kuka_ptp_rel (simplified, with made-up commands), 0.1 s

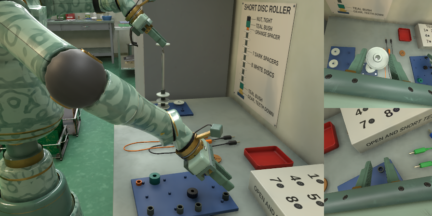R joints 66 60 -100 92 27 -55 -65, 542 -427 66, 67 -27 -70, -37 -93 1, 28. L joints 96 32 -87 119 75 -91 -79, 517 45 348, 68 -24 -69, -32 -95 1, 51. Torso joints 375. Base. Camera 211 -945 501, 27 89 -37, 96 -29 0

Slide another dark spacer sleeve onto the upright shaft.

R: PTP_REL {A1 -0.76, A2 -0.50, A3 0.02, A4 -0.80, A5 -0.96, A6 0.42, A7 0.66}
L: PTP_REL {A1 -0.37, A2 0.00, A3 -0.17, A4 0.03, A5 -0.54, A6 0.14, A7 0.08}
L: GRIP(46.7)
